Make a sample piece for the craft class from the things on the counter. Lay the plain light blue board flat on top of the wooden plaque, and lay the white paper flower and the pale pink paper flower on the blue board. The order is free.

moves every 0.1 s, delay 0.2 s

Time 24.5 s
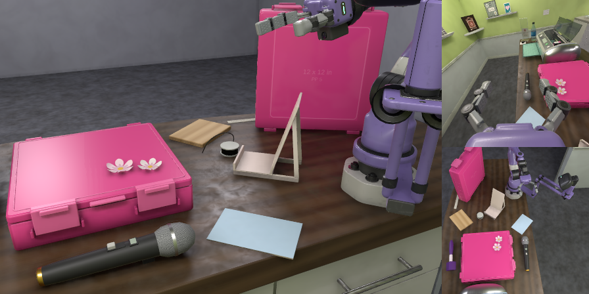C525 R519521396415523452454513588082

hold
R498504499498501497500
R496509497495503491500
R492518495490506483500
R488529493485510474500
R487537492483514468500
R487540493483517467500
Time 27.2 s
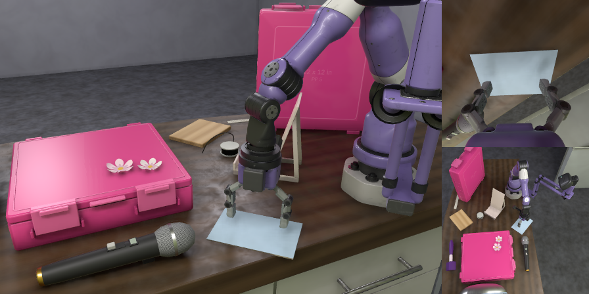C525 R516602396500600500594500467082

R500514501
R500507500
hold
R500501500
hold
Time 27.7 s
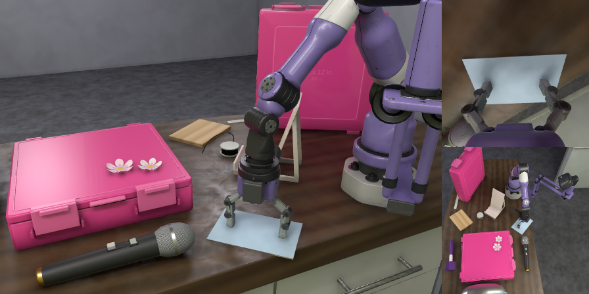C525 R516607396500600500594500467082

hold
R500501497500504500500
R499501495500509500500
R499501491500516500500
R498501488500522500500
R498501486500525500500
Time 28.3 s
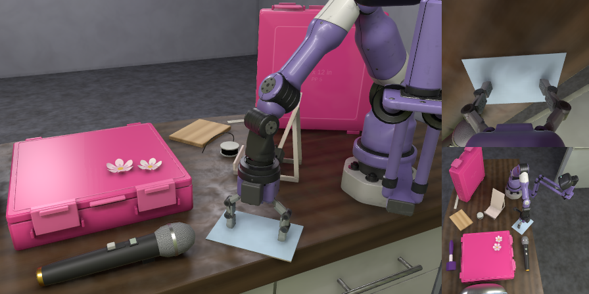C525 R516607394500600500591500458082

R498501485500526500500
R497501484500526500500
R497501485500527500500
R498501486500526500500
R498501487500523500500
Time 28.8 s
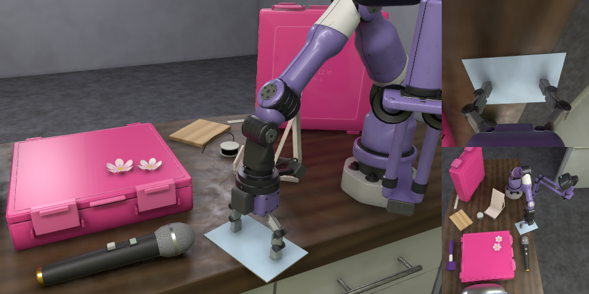C525 R515607387500600500565500424082

R498501489500518500500
R499501493499512500500
R500501497499506500500
R500499499
R500489500500500500500
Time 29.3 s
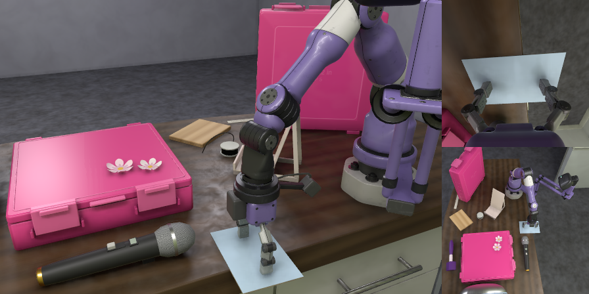C525 R514607381500600500532500405082

R500479500
R500484500
hold
R500500500
hold
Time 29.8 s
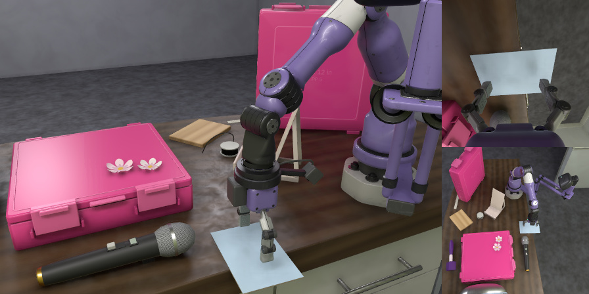C525 R514601381500600500531500405082

R501500500500501500462
R504499499497504500500
R508497497493508501500
R513495495488515501500
R519493493484521500500
R522492492481524500500
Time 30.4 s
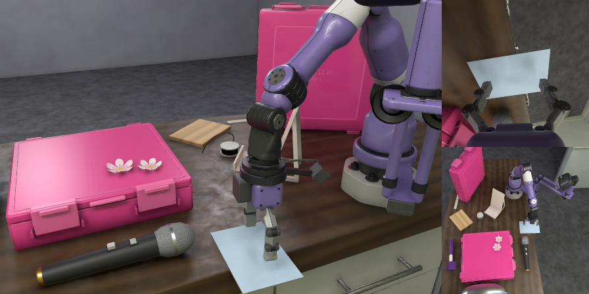C525 R516600380499600492522493403082

R522492492480525501500
R521492492481524501500
R520492492482522500500
R515494494486517500500
R509496497491511500500
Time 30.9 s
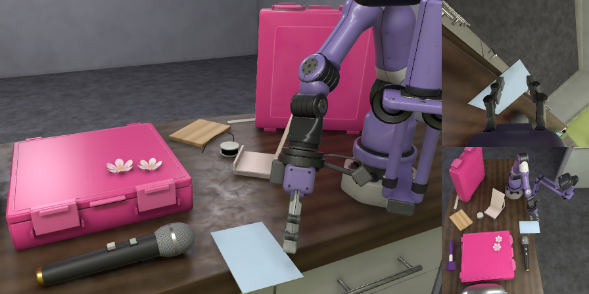C525 R528596376486591460478458412044

R504498499496505500500
hold
R500500500
hold
R500501500
R500506500498500501500
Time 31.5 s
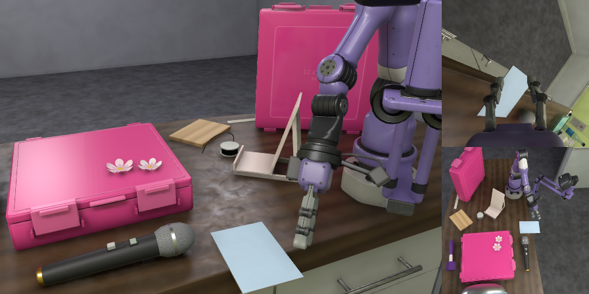C525 R532594375480586453466448421044

R500512500495500502500
R500516500493500503500
R500518500492500504500
R499515496493500503500
R497511493494500503500
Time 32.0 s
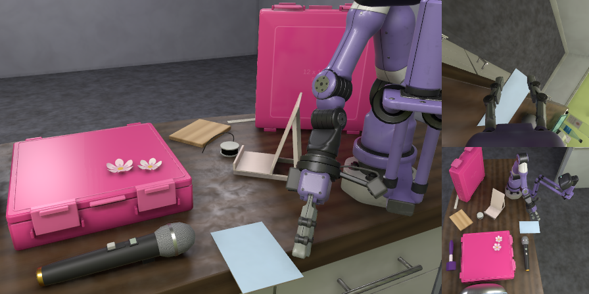C525 R532600374477581446468441426044

R496509491494500503500
R496508491495500502500
R496507493496500502500
R497505495497500501500
R499503497498500501500
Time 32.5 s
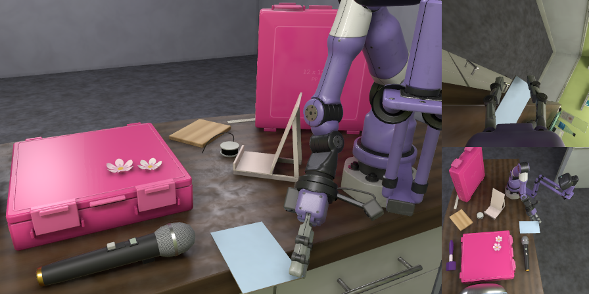C525 R530606370473573437471431433044

R500501499
hold
hold
R500499500500500499460
R500497500500500500460
R500495500500500500460
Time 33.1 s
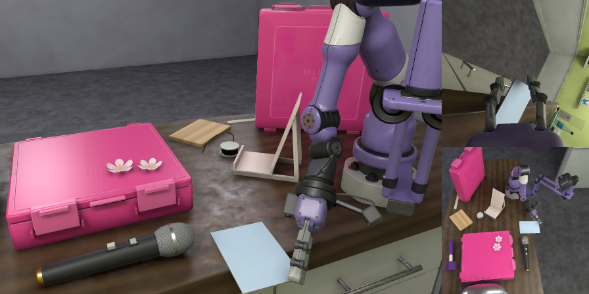C525 R530607369472571435472429435044

R500494500
R500492501
R500488502500500500462
R500480504
R501473506
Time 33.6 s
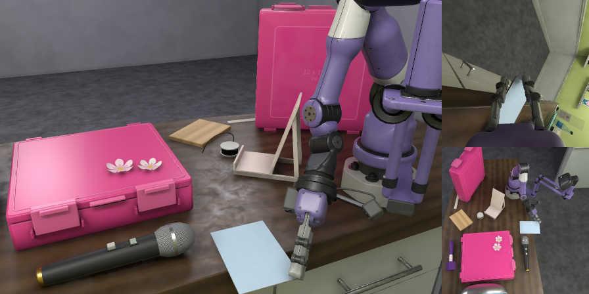C525 R530605369472571435472429435028

R501470507
R500471506
R500478504
R500486503
R500493501
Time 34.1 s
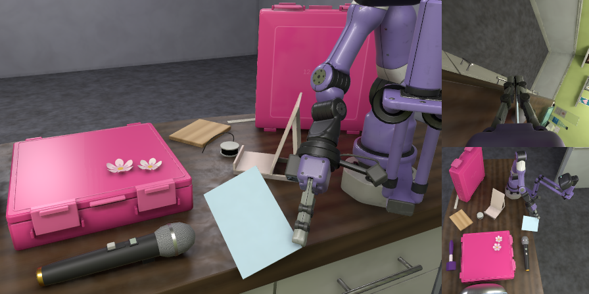C525 R530592372472571435472429435002

R500498500
hold
hold
R493495503500503500500
R485489507500507499500
R474480512501513498500
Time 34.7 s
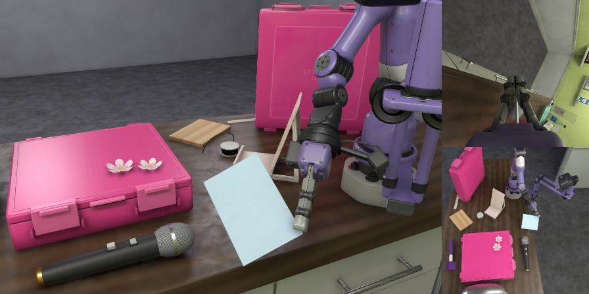C525 R530586373472571435472429435002

R465473517501517498500
R460470521501520498500
R459469524500522498500
R460469527500522499500
R460470530500522499500
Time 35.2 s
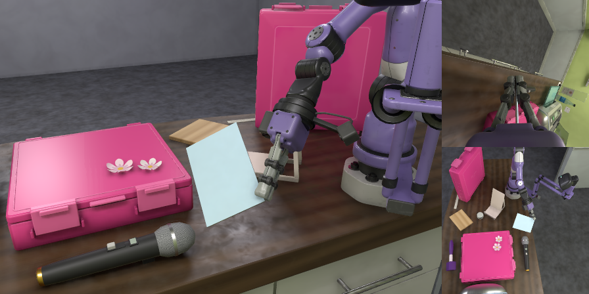C525 R514574381460573445453432444002

R461472532499523499500
R463473535498523500500
R464475538498524500500
R465477540498525501500
R467480542498525501500
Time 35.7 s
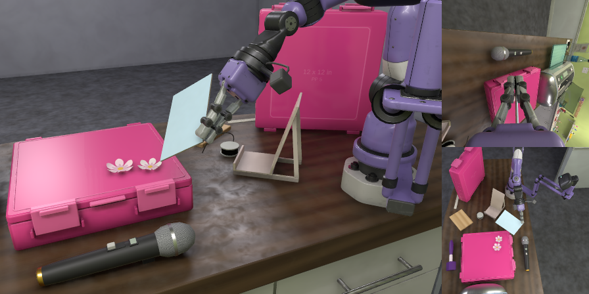C525 R495560396444574463434433467002

R469483545497525502500
R472486548496526503500
R474490551496527503500
R477494553497527503500
R480498554496527504500
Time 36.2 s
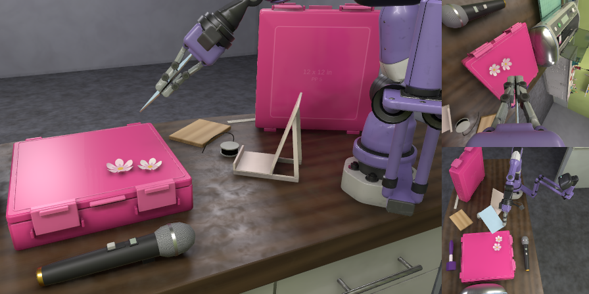C525 R475547422431571491428431509002

R483503555496527506500
R487507556496527506500
R491510556496526506500
R495513556496526507500
R498517555497526508500
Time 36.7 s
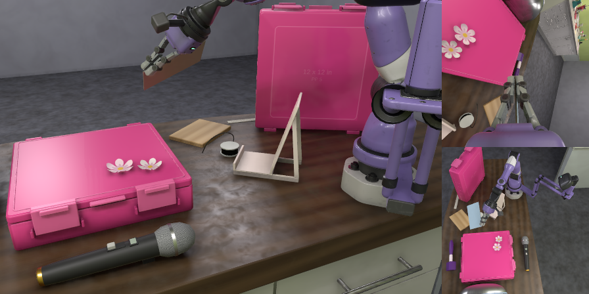C525 R464547452429567522448429548002

R501520554497525508500
R505522553497525509500
R508524552497525509500
R511525551497524510500
R513527549498523510500
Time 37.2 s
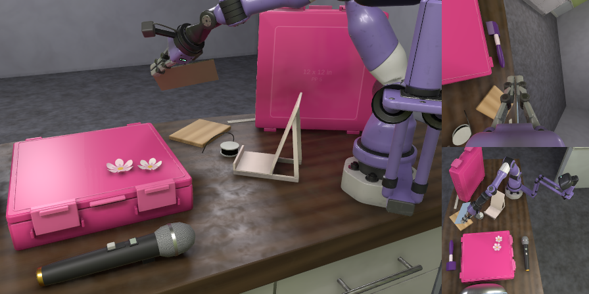C525 R463555480436561547483429569002

R513528542498521509500
R513528534499517508500
R509523522500511505500
R504517511500505502500
R502509503500502501500
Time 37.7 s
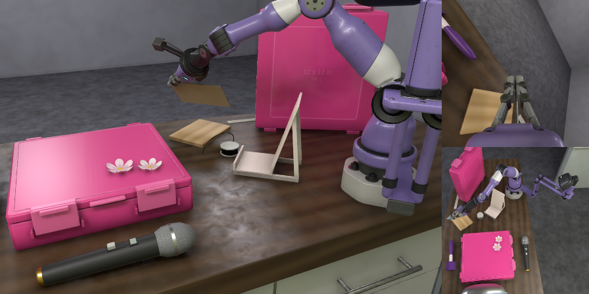C525 R469571507451553570530435570002

R501503500
hold
hold
R500508500
R500515500
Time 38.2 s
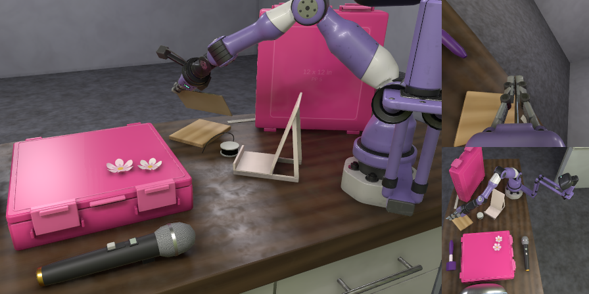C525 R471576510454552572535436568002

R500516500
R500516499
R498515497
R497514494
R496514492
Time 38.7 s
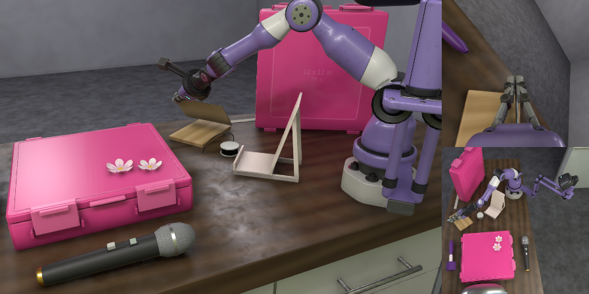C525 R471582510454552572535436568002

R496515491
R496516492
R497515494
R498514497
R499513498
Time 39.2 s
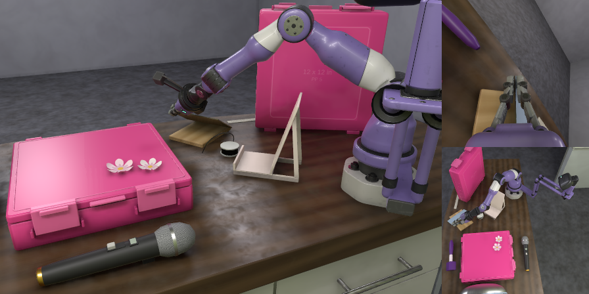C525 R468591506454551572534435568004

R499513497
R499513497
R499510498
R500508499
R500505500
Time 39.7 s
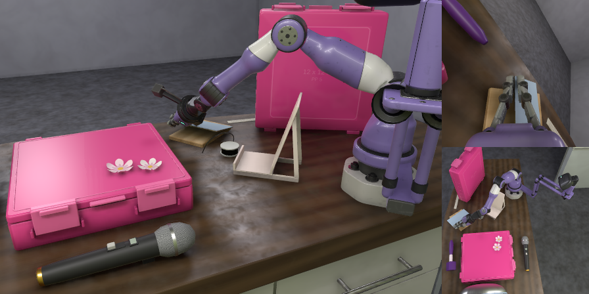C525 R467598504454551572534435568006

hold
hold
R500500500499500500515
R501499501
hold
R500499501
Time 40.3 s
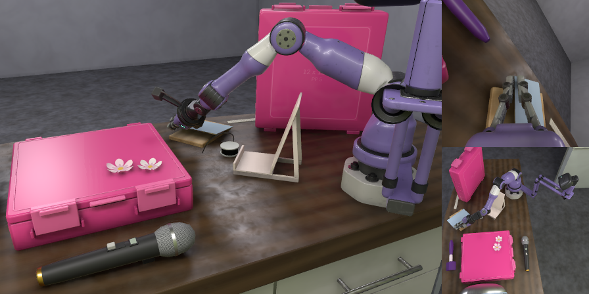C525 R467599504454552572534435568006

R500499501
hold
R499500498
R497499495
R496499493
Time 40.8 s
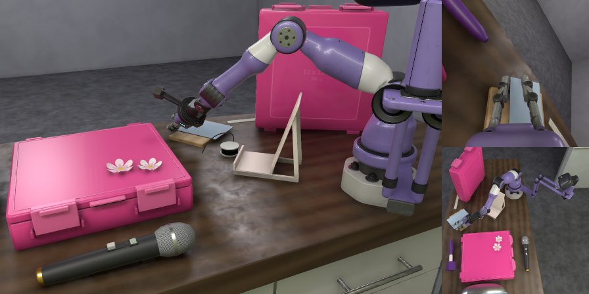C525 R468599505454552572534436569021

R496498493
R497492493
R498484494
R498478496
R498477498
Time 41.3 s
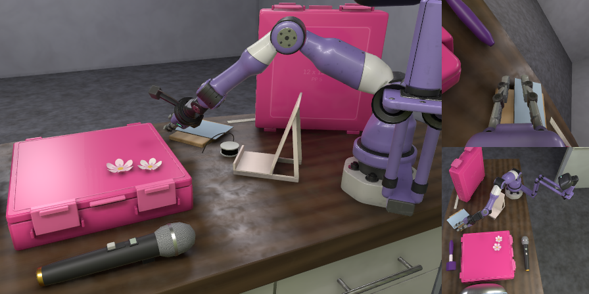C525 R466598501454552572534436569021

R499486499
hold
hold
hold
R502502504501498494540
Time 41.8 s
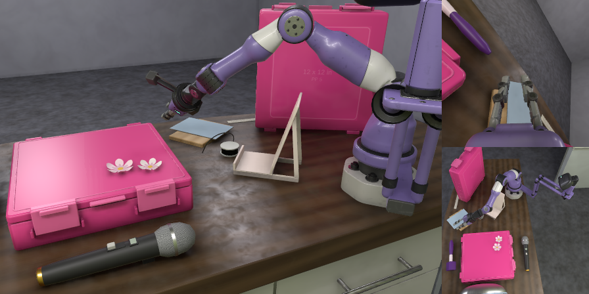C525 R465588500454552572534436569021

R505505508502495485540
R509508513503491475540
R513511517503487466540
R515513517501483462540
R516512515498479462534
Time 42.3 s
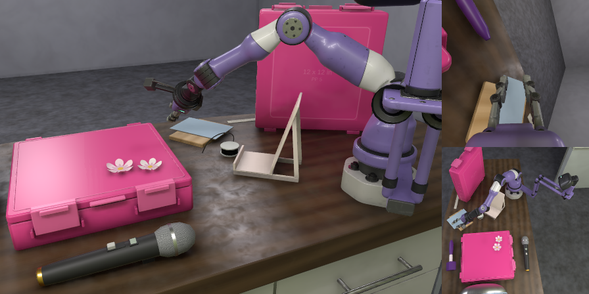C525 R468591504463561570507427568037

R516510512496475464500
R517509510494472465500
R517507507491470468500
R517505504489468471500
R516503502488466474500
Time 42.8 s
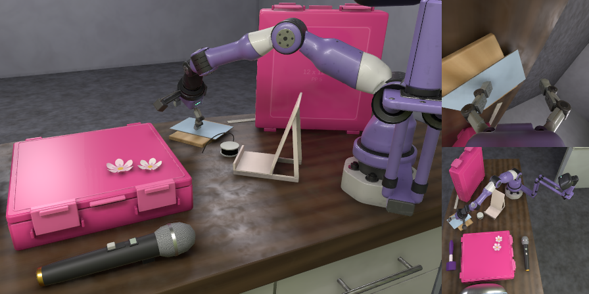C525 R477597512486583553431453555082

R516503500487465478500
R513506499488470484500
R509509498491478489500
R506510499495488494500
R502509500498495498500
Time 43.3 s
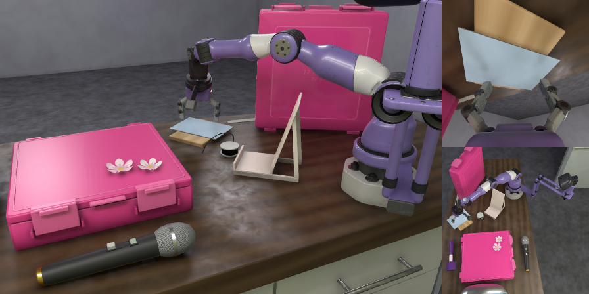C525 R485600512498596529400496507082

R500508500
R500506500
R500504499500497500500
R499502499500492500500
R499501499500485500500
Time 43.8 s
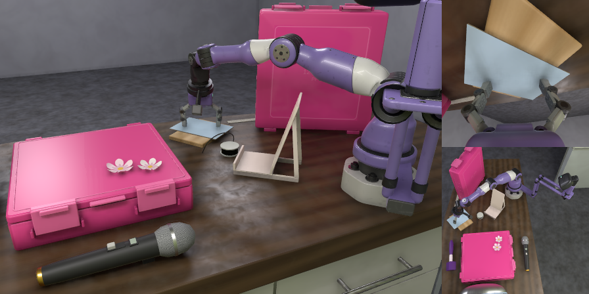C525 R486604512499597526400500498082

R498501499500480500500
R498501498500477500500
R498501497500475500500
R498501497500474500500
R498501497500475500500
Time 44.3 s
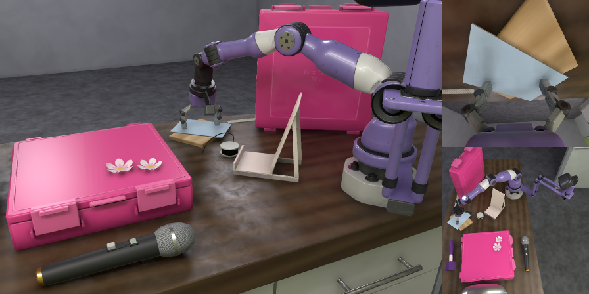C525 R485604511491597524406500465082

R498501497500475500500
R499501497500475500500
R499501497500475500500
R499501496500475500500
R499501496500475500500
